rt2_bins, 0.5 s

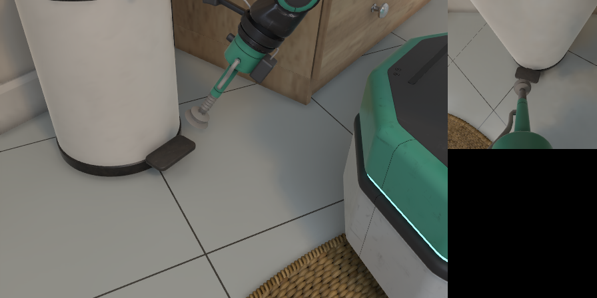R 493 211 132, 41 32 -85, 35 -92 -18, 40. Camera 69 645 587, 49 -58 -65, -76 -65 1

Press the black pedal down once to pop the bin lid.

0 129 121 122 137 118 127 0
